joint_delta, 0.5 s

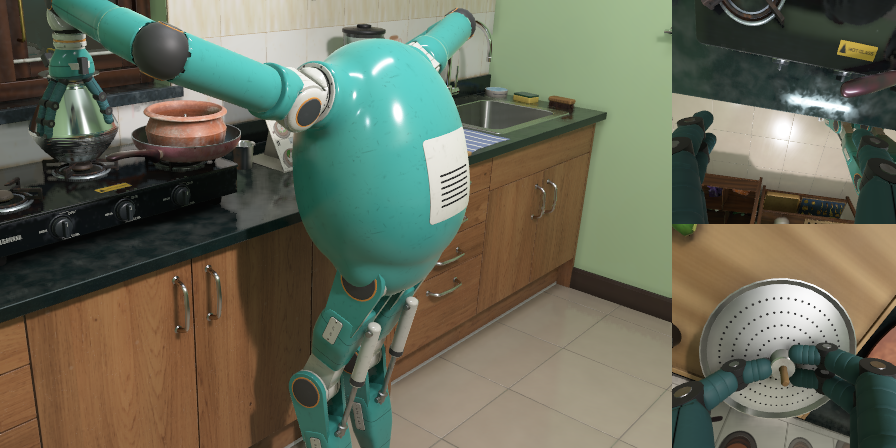R joints 52 107 -74 101 108 -57 -113, 316 -543 38, -3 7 -100, -43 90 8, 13, tips 0 -18 130, 12 12 131, -12 12 131. L joints 30 111 -8 96 -68 99 -79, 353 508 298, 0 0 -100, 0 -100 0, 126, tips 0 75 145, 12 -74 147, -12 -74 147. Torso joints 475. Base. Camera -912 1399 661, 54 -76 -36, -81 -59 3

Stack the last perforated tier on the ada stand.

R566546594593501371587487t500517490i500485491m500485490 L500498501500498501500500 B500500500
